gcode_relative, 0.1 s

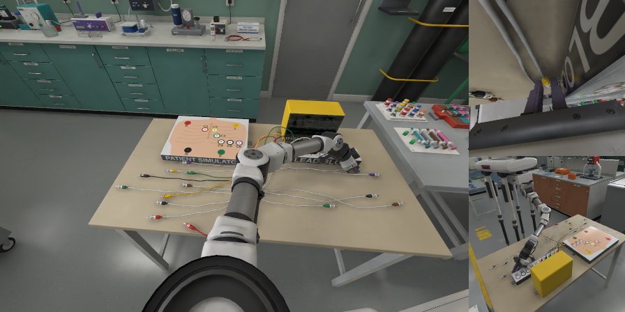R 632 -631 836, -16 -70 -70, 98 -21 -2, 15. Base. Camera 247 -17 1468, 66 -15 -74, -22 -98 0

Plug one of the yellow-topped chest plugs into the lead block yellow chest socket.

G91 G1 X0.0 Y0.0 Z0.0 A0.0 B0.0 C0.0 S0.2
